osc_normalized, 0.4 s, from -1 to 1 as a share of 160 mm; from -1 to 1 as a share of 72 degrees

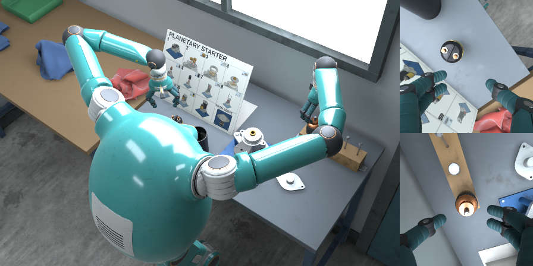R 573 -258 165, -1 1 -100, -96 26 1, 62, tips 0 -40 139, 12 39 140, -12 39 140. L 310 264 134, 1 0 -100, -71 70 0, 62, tips 0 40 146, 12 -39 147, -12 -39 147. Base. Camera -500 -706 1465, 45 44 -78, 63 -77 -8

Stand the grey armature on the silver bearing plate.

[0.003, 0.001, -0.265, 0.000, 0.000, 0.000, 0.02, 0.000, 0.000, 0.000, 0.000, 0.000, 0.000, 0.000, 0.000, 0.000, 0.000, 0.000, 0.000, 0.000, 0.000, 0.000, 0.01, 0.000, 0.000, 0.000, 0.000, 0.000, 0.000, 0.000, 0.000, 0.000, 0.000, 0.000, 0.000]
